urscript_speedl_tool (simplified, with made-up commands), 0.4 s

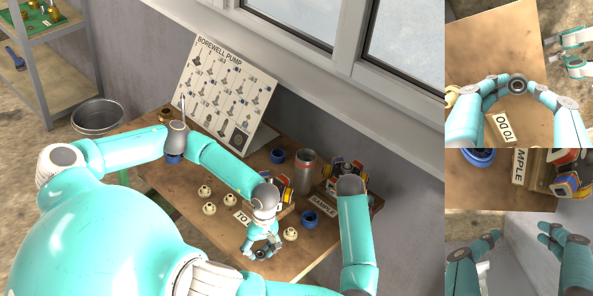R 387 1113 923, 31 89 33, 53 -45 72, 62, tips 0 -40 145, 12 39 147, -12 39 147. L 108 1180 852, -1 100 -1, -91 -1 -41, 27, tips 0 22 145, 12 -22 146, -12 -23 146. Base. Camera 1960, 0 67 74, 100 0 0

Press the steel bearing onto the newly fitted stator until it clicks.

right: speedl(in_tool([0.000, 0.000, 0.000, 0.00, 0.00, 0.00]), a=5)
right: rq_move(129)
right: set_thumb([0.000, 0.000, 0.000])
right: set_index([0.000, 0.000, 0.000])
right: set_middle([0.000, 0.000, 0.000])
left: speedl(in_tool([-0.074, -0.051, -0.132, -0.02, -0.01, 0.00]), a=5)
left: rq_move(232)
left: set_thumb([0.000, -0.006, -0.005])
left: set_index([0.000, 0.006, -0.003])
left: set_middle([0.000, 0.005, -0.004])
set_base([0.000, 0.000, 0.000])
